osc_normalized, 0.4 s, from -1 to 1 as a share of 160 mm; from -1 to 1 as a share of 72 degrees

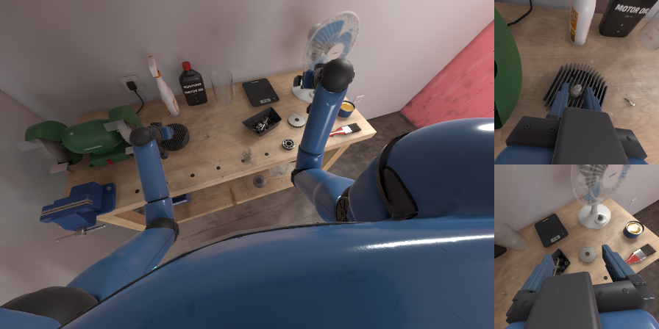R 553 -415 1178, 71 -30 -64, -39 -92 0, 94. L 696 168 963, 69 -15 -71, -20 -98 1, 32. Camera 92 -20 1585, 46 -15 -88, -32 -95 0

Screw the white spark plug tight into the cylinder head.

[0.000, 0.000, 0.000, 0.000, 0.000, 0.000, -1.00, 0.027, -0.022, -0.018, -0.026, 0.229, 0.436, 0.33]
